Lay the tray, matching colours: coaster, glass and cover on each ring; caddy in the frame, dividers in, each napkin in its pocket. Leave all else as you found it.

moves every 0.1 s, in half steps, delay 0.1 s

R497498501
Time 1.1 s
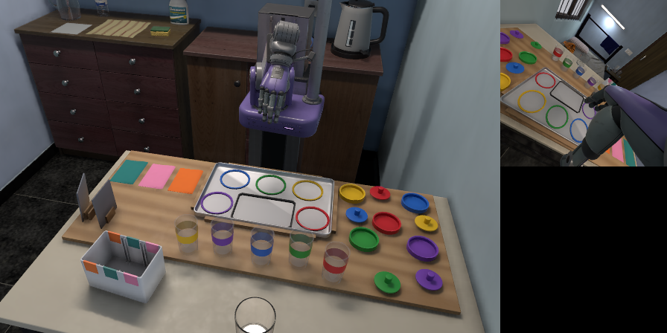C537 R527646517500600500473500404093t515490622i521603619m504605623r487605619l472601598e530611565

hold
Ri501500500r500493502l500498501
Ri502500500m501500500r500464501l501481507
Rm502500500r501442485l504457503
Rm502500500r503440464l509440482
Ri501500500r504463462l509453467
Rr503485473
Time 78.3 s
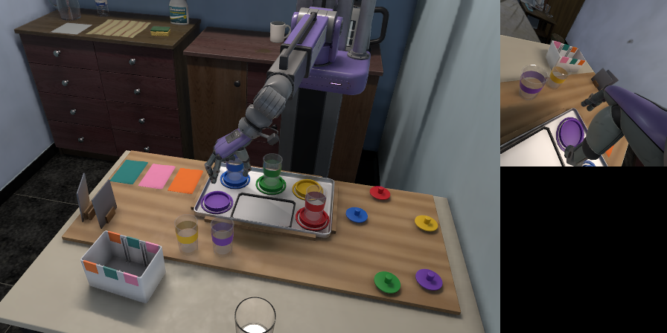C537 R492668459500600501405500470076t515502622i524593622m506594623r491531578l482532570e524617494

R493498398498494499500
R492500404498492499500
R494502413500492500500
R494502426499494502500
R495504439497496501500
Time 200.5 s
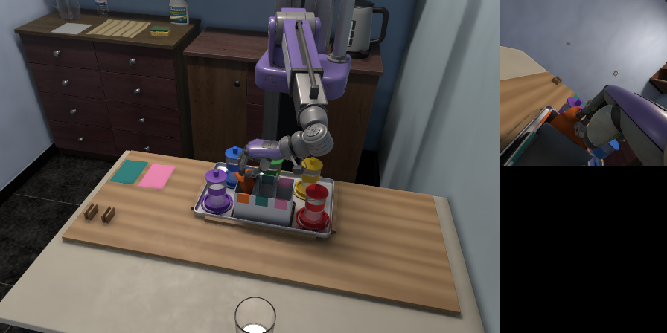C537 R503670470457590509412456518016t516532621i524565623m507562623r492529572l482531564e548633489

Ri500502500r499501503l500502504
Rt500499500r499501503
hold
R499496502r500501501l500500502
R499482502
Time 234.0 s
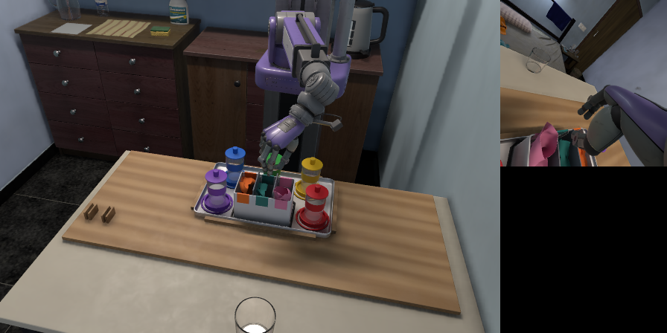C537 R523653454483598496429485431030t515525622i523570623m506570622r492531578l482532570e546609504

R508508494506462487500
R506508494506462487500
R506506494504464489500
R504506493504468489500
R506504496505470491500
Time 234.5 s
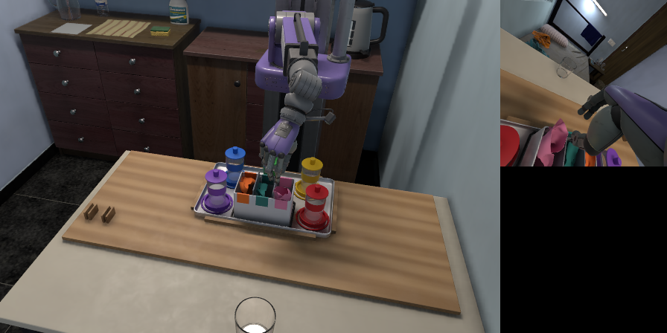C537 R525656452494600497454495411030t515525622i523570623m506570622r492531578l482532570e538608505

R503506497505474491500
R508512496503480492500
R509518492501488496500
R509520492
R508520496
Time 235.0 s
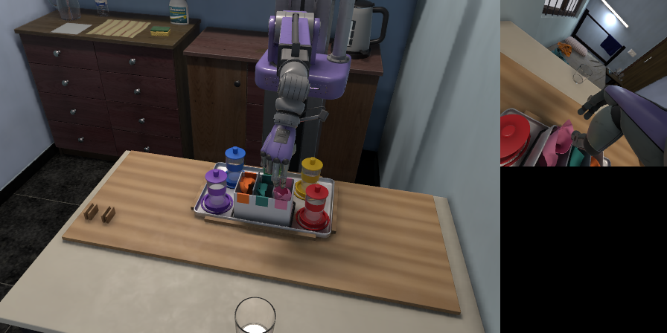C537 R528659450500600500470500405030t515525622i523570623m506570622r492531578l482532570e535610503

hold
R499504502
hold
hold
hold
R501512498501496498500t500504500i500498500m500497500
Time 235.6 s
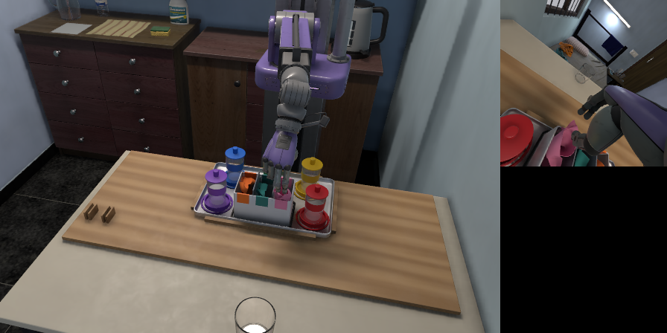C537 R528662450500600500470500405030t515525622i523570623m506570622r492531578l482532570e535612502

R502528494501494498500t500506500i500497500m500496500
R500536494500494500500i500497500m500496500
R501536498t500505500i500497500m500496500
R501528504498498499500t500504500i500497500m500496500
R500522506t500504500i500497500m500496500
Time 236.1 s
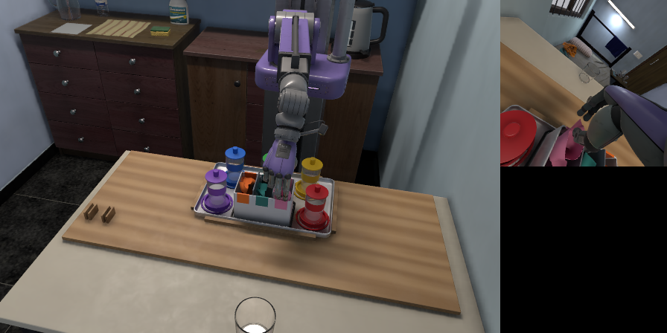C537 R529669448500600500474500404019t515532622i523566623m506565622r492531578l482532570e534618501

R498512506t500504500i500496500m500496500
R499502504500500500500t500504500m500496501
Rt500504500i500496500m500496501
Rt500504500i500496499m500495500
Rt500504500i500495499m500494500
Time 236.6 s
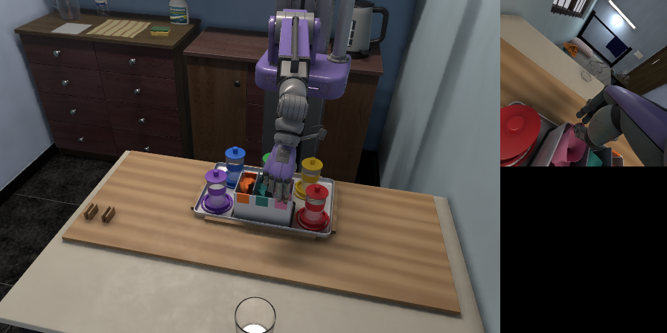C537 R529671449500600500474500403007t515538622i524561622m506559623r492531578l482532570e534620502

Rt500504500i500497500m500494500
Rt500504500i500501500m500494500
Rt500505500i500498500m500494500
Rt500505500i500496499
Rt500506499m500496499
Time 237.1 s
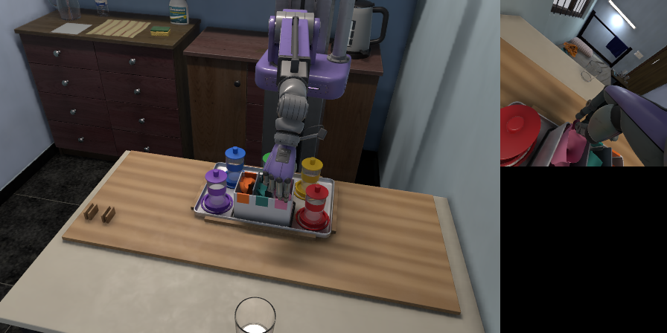C537 R529671449500600500474500403000t515542623i524557622m507551624r492531578l482532570e534620502

Ri500496499
Ri500496499
Ri500495498
Ri500495498
Rt500508496i499497499m499494497r500500499
Rt501514494i498495499m498491496r500499496l501500497
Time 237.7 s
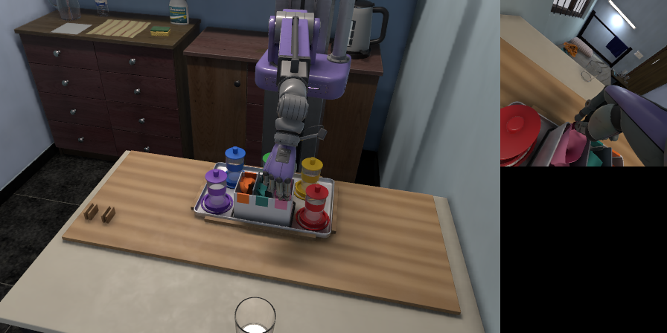C537 R529671449500600500474500403000t516543623i525552620m507551624r492531578l482532570e534620502

Rt501519491i497493497m498489494l502499496
Rr500499496
Rr500499496l501499496
Rt502517492r500499496l501499496
R499498504r500499496l501499496
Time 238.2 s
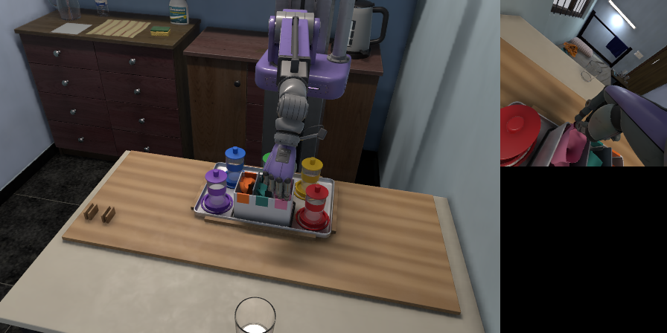C537 R529671449500600500474500403000t515544622i524552620m505548623r492530573l483530564e534620502

R499500515r500499496l501500496
R501502528r500499496
R500506536r500499496l500500498
R502508539r500499496l500500498
R500512538r500500496
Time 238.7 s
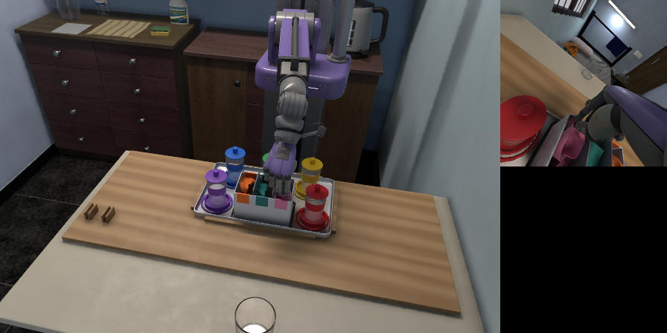C537 R530673455500600500474500403000t515544622i524552620m505548623r492528568l483530559e535621508

R500514536l500501499
R501514528r500500497l500501499
R501512522r500500497
Ri498493498r500501498
R500502506
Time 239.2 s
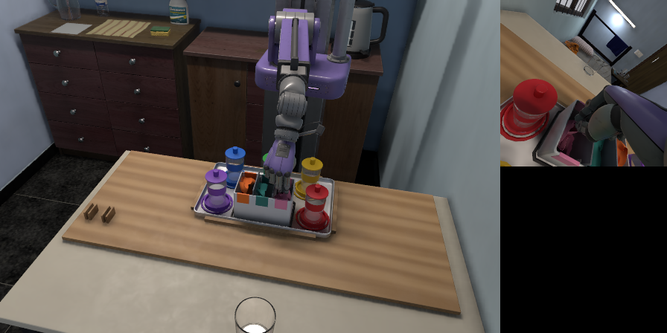C537 R530676461500600500474500403000t515544622i524552620m505548623r492528564l483531557e535623514

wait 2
Rr499500499
Rt501513494i498497499m500494497r499500500l500500502
Rt500495499i501509502m502512501r500500504l500501504
Rt500477500i501527503m502528501r500501509l500501510
Rt500470500i501528502m501530499r500501507
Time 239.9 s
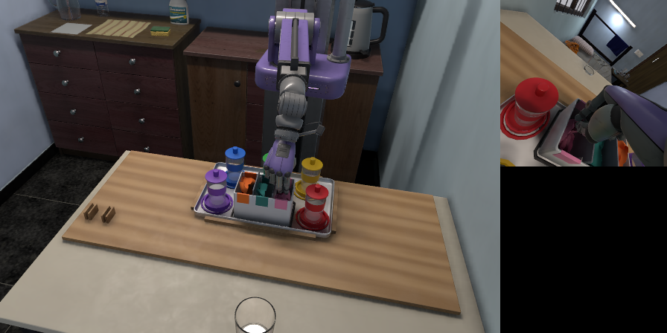C537 R530676461500600500474500403008t515538622i525562623m507561624r492529569l482532561e535624514

Rt500474500i499519500
Ri499509499m499510498r499501503
Rr499501503l500501502
Rm500502500r500501503l500501502
R499488502r500501503l500501502
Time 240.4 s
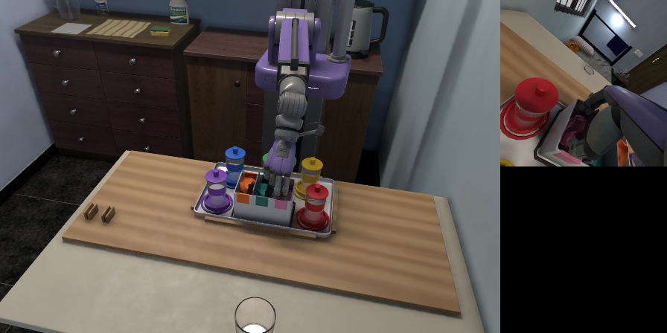C537 R530676461500600500474500403055t515512622i524583622m506583623r491531576l482532567e535624514

R499474502l500500502
R497454501l500500503
R497436501
R497422501l500500501
R499414502l500500501
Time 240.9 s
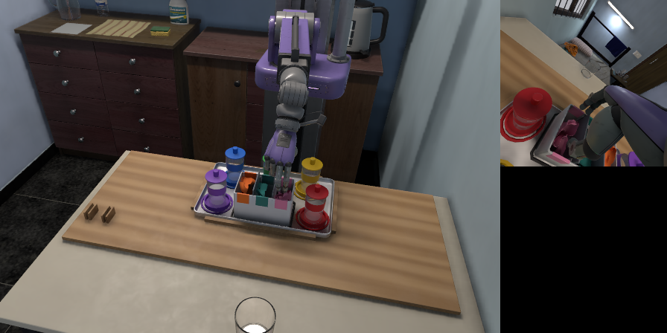C537 R530664461500600500474500403056t515512622i524583622m507583623r491532579l482533570e535614514

R499414502
R498422499
R498436495
R497450490
R496464488
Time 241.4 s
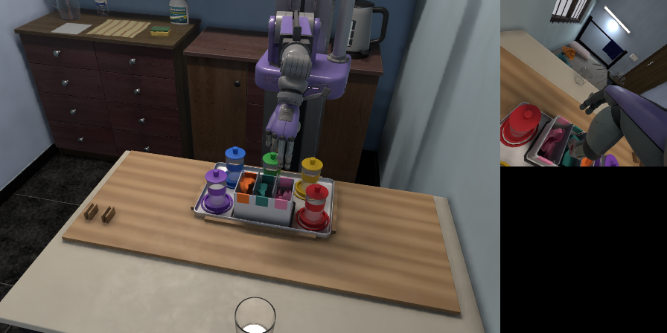C537 R530646460500600500474500403056t515512622i524583622m507583623r491532579l482532570e535599513

R494476485
R496486488
hold
hold
hold
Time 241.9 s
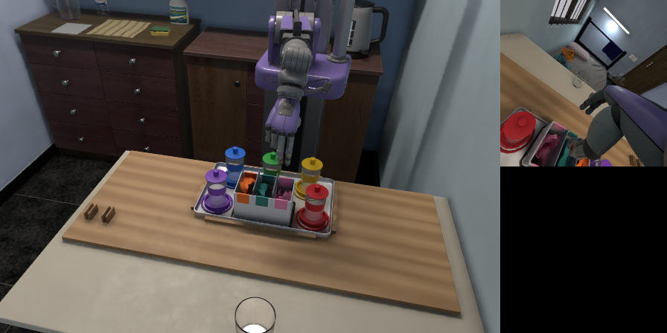C537 R530643458500600500474500403056t515512622i524583622m507583623r491532579l482532570e535597510

R497498501
hold
hold
hold
hold
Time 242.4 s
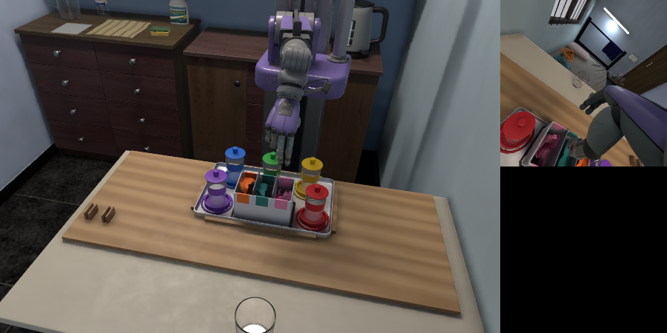C537 R529643458500600500474500403056t515512622i524583622m507583623r491532579l482532570e535597510

hold
hold
hold
hold
hold
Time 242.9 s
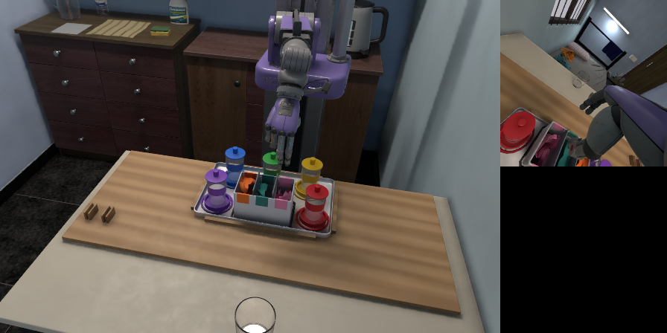C537 R529643458500600500474500403056t515512622i524583622m507583623r491532579l482532570e535597510

done
